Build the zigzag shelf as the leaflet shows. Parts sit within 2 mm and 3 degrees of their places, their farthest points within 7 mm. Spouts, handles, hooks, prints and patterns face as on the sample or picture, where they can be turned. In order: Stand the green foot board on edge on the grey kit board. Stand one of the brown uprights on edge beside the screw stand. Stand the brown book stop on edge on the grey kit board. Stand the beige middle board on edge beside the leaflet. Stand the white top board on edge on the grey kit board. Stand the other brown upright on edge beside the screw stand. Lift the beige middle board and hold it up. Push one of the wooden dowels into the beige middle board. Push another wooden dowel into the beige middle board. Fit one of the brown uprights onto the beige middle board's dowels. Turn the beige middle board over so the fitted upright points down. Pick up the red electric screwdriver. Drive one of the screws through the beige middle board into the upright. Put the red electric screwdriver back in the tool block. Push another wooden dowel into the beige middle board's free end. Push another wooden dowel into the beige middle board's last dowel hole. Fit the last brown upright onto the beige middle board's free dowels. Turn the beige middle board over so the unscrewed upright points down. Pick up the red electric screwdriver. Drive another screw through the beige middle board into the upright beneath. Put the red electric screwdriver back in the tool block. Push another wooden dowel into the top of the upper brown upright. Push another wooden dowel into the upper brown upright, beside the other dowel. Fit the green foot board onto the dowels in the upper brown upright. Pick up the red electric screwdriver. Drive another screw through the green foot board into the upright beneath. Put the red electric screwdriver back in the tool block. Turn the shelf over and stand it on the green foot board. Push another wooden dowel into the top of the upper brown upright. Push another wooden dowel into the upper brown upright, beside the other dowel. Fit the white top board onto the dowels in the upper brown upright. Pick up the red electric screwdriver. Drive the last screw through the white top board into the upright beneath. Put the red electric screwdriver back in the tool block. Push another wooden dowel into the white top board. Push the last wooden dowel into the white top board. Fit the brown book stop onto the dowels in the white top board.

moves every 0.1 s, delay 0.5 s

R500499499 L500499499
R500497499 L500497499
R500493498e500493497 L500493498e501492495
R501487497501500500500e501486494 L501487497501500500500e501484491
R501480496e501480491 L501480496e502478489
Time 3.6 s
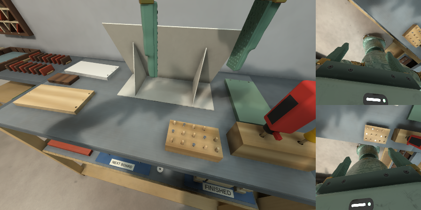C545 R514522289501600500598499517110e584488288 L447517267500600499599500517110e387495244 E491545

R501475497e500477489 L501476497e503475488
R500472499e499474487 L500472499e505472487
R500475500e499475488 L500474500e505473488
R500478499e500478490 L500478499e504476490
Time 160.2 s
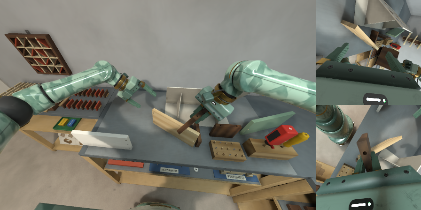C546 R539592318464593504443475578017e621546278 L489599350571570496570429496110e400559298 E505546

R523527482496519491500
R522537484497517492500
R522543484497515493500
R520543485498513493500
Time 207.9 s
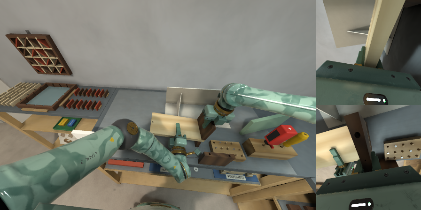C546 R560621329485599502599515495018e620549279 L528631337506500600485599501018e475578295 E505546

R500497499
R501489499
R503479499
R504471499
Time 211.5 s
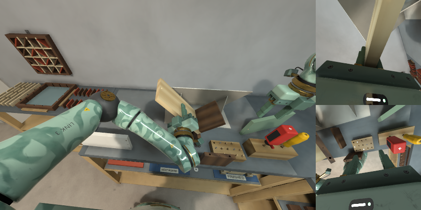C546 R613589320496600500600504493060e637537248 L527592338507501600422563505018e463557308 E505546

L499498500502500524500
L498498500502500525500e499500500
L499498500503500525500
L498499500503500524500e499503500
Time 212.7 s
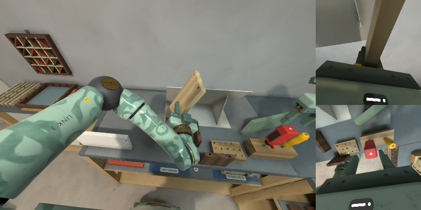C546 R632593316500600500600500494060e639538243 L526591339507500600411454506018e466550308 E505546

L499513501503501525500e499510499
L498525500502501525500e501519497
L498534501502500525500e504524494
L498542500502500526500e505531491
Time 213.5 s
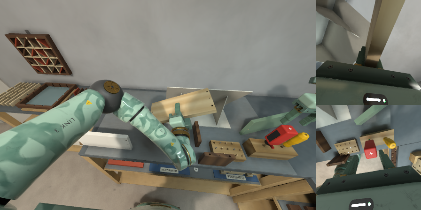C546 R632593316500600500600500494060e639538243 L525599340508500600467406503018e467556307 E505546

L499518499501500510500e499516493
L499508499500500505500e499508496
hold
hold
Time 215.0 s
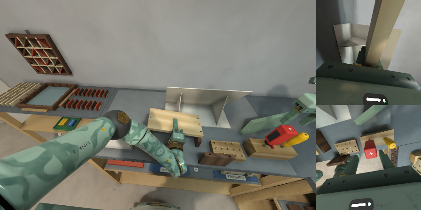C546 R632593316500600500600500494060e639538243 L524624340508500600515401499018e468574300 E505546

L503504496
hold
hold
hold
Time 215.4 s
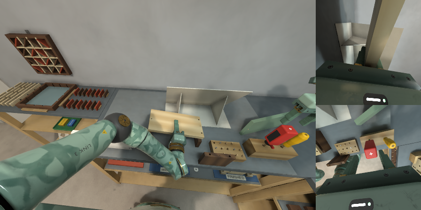C546 R632593316500600500600500494060e639538243 L526627338508500600515401499018e469577298 E505546

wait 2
L500500499
L500502499
L500504499e497507497
L499504500e496509496
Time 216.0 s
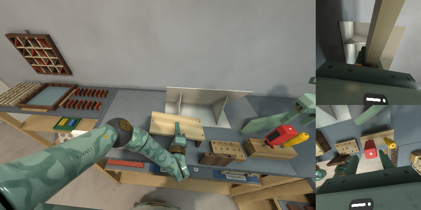C546 R632593316500600500600500494060e639538243 L527628337508500600515401499018e470579297 E505546

L499504500e497507496
L499504499e498506496
L499506499e498507496
L500499499e500499501
Le502498501
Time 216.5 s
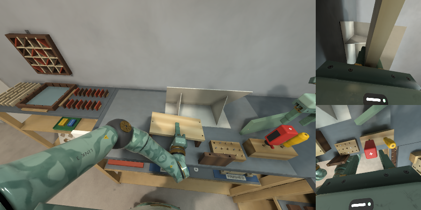C546 R632593316500600500600500494060e639538243 L527630337508500600515401499018e469582295 E505546

L500499499
hold
hold
hold
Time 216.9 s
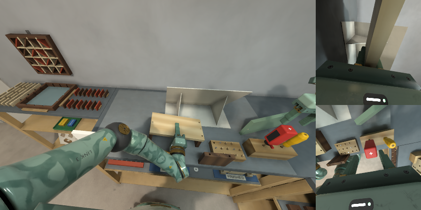C546 R632593317500600500600500494060e639538244 L527631338508500600515401499018e468583295 E505546

R501503497
R502508495
R503515493501501500500
R503521493
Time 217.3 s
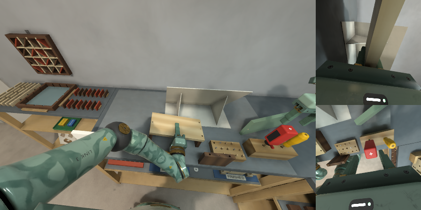C546 R632593317500600500600500494060e639538243 L527631338508500600515401499018e469582295 E505546

R503527495500501500500
R501531498
R500531500
R500528500501500500490
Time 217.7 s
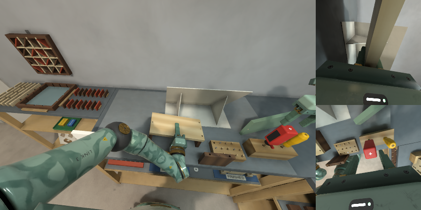C546 R633596315500600500600500494060e639539241 L527631338508500600515401499018e469582295 E505546

R500520500
R499511500500500500500
R499504500
hold
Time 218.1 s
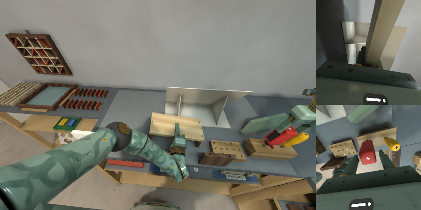C546 R633609314500600501600500493060e639542241 L527631337508500600515401499018e469582295 E505546

hold
R500499499500500500460
R500499499500500500460
R500499499500500500460
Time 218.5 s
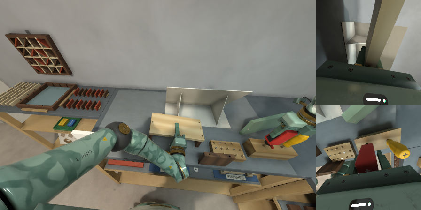C546 R633615314500600501600500493050e639543242 L527631337508500600515401499018e468582295 E505546

hold
hold
R500499500
hold
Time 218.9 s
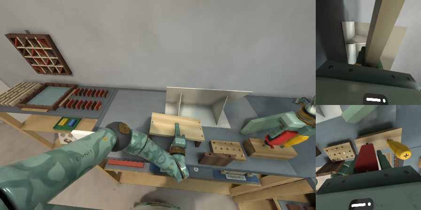C546 R633615314500600501600500493041e639543242 L527631337508500600515401499018e469582295 E505546

hold
hold
hold
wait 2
R500498499
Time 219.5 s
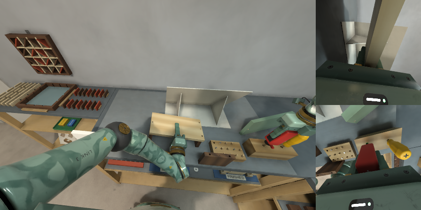C546 R633615314500600501600500493042e639543242 L527631337508500600515401499018e469582295 E505546

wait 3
R500493500
R500486499
R500477499
R499470499
R499464499
R499461499
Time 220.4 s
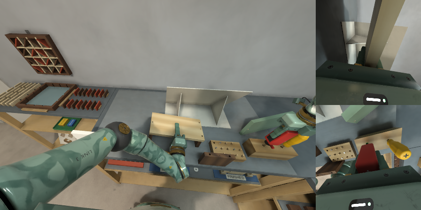C546 R633615314500600501600500493042e639543242 L527631337508500600515401499018e468582295 E505546

R500467499
R499476499
R499487500
R499495500
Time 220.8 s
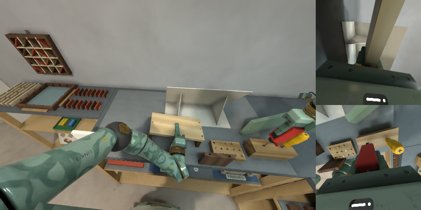C546 R633605314500600501600500492042e639541241 L527631337508500600515401499018e468582295 E505546

hold
hold
hold
hold
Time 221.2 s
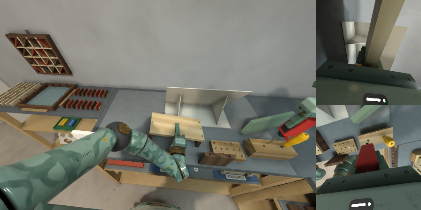C546 R633593314500600501600500492042e639539240 L527631337508500600515401499018e468582295 E505546

R493497499
R484496500
R472494500
R462494500
R453494501500499500500e498495512
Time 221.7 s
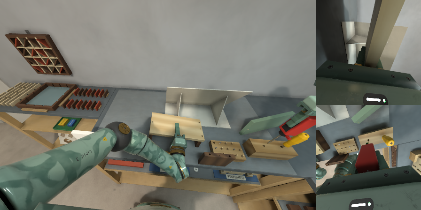C546 R633593314500600501600500492042e639539240 L527631337508500600515401499018e468582295 E505546

R447495501e496493517
R445497501
R446500501
R448506501
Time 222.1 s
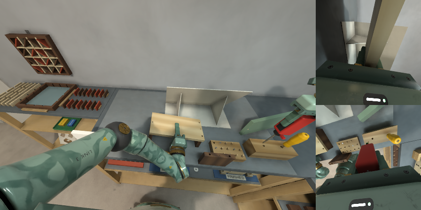C546 R623592314500600501600500492042e639539242 L527631337508500600515401499018e468582295 E505546

R450511501499500500500
R456516501
R462518501
R473515500
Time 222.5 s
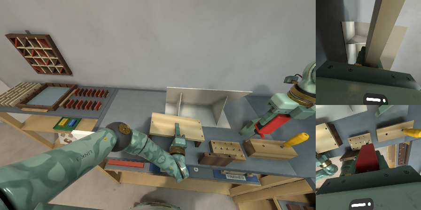C546 R600591314501600501600500493042e637537250 L527631338508500600515401499018e469582295 E505546

R482510500
R492504500
hold
R500499499
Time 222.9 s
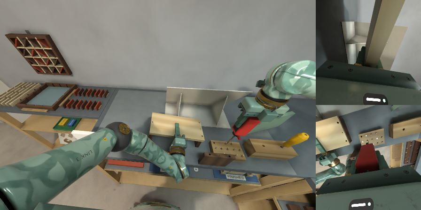C546 R581598315501600500600499493042e632538262 L527631337508500600515401499018e469582295 E505546

hold
hold
hold
hold
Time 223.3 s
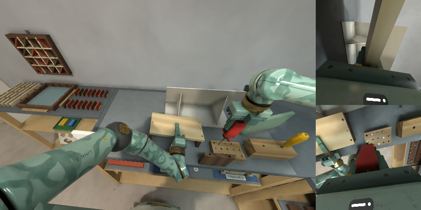C546 R577601315500600500600500493042e630539265 L527631338508500600515401499018e469582295 E505546

hold
R499499499
R498503499
R498507498
R498509498
R498508498
R498506499
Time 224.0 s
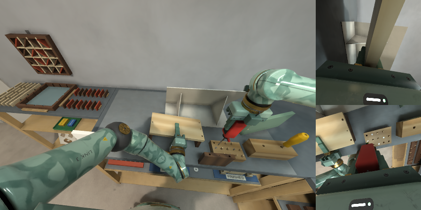C546 R577601315500600500600500493042e630539265 L527631338508500600515401499018e469582295 E505546

R500503499
R500501499
R500502500
R500502500
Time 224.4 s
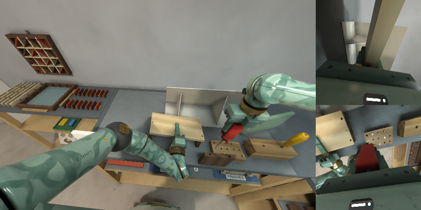C546 R576606314500600500600500493042e630541266 L527631337508500600515401499018e469582295 E505546

R500503500
R500504499
hold
hold
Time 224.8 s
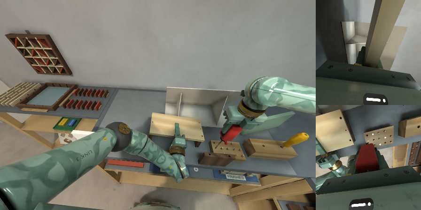C546 R576607314500600500600500493042e630541266 L527631338508500600515401499018e469582295 E505546

hold
hold
hold
R500503500
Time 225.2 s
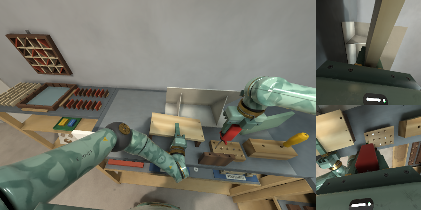C546 R576607314500600500600500494042e630541266 L527631338508500600515401499018e469583295 E505546

R500502500
R500500499
R501499499
R500497499
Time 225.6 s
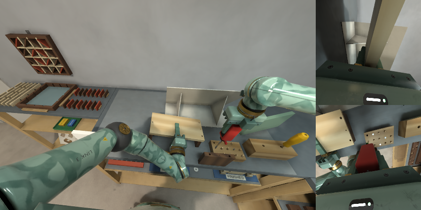C546 R576607314500600500600500493042e630541266 L527631338508500600515401499018e469583295 E505546

R500495500
R499493500
R500492500
R500492499
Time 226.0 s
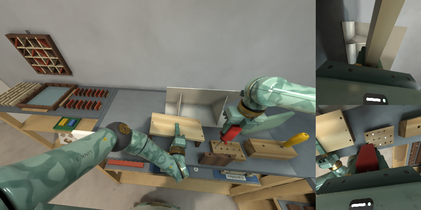C546 R576606314500600500600500493042e630541266 L527631337508500600515401499018e469582295 E505546

R500491499
R499489499
R499488500
R500487500
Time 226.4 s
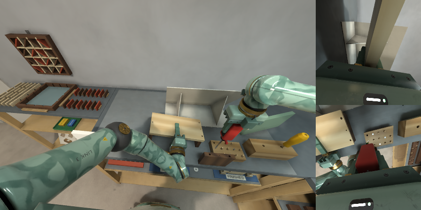C546 R576605314500600500600500493042e630541266 L527631337508500600515401499018e469582295 E505546

R501484502
R503481505
R503482507
R503485506
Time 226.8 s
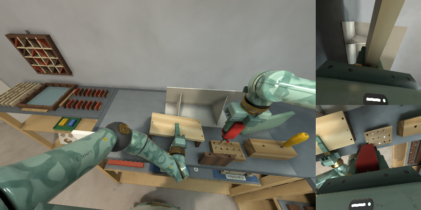C546 R576601314500600500600500493042e630539265 L527631337508500600515401499018e469582295 E505546

R502491503500499500500
hold
hold
hold
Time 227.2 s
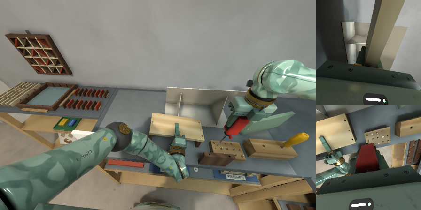C546 R577594316500600500600500493042e630536265 L527631337508500600515401499018e469582295 E505546

hold
hold
R499499499
hold
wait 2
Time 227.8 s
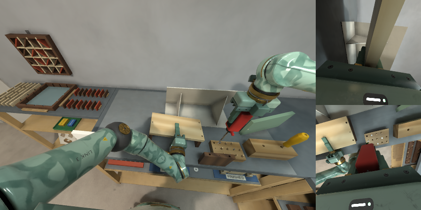C546 R577592317500600500600500494042e630535266 L527631337508500600515401499018e469582295 E505546

R496493500
R491487502500498500500
R483477504501496500500
R476469506501495501500
R471463507500495501500
R468461508500494501500
